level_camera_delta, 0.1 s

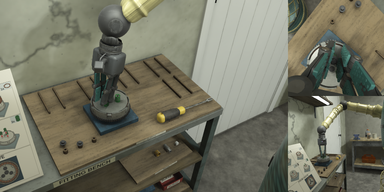R -83 624 722, -13 97 -19, -83 0 57, 16. Base. Camera 747, 4 65 76, 100 -6 0

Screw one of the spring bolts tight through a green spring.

R500501500500501500508 B500500500
